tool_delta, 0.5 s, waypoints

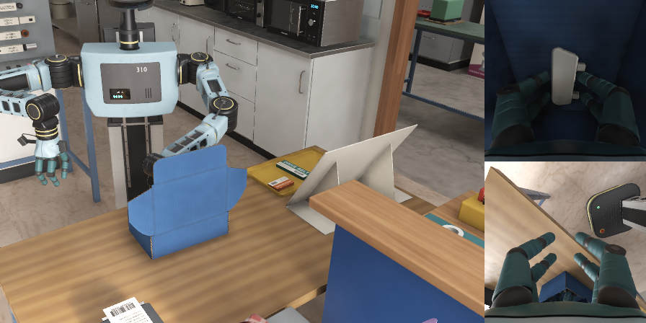R -531 731 1290, 0 100 0, 15 0 99, 28, tips 19 -22 131, 19 22 131, -19 22 131, -19 -22 131. L -209 873 1227, 0 100 0, 55 0 -84, 37, tips 19 24 129, 19 -29 130, -19 -32 130, -19 32 130. Base. Camera 890, 2 45 89, 100 -3 0

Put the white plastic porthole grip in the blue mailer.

R500500500500500500501t500500500i500500500m500500500r500500500 L502501501500500500515t500509501i500495501m500498501r500502501 B500500500
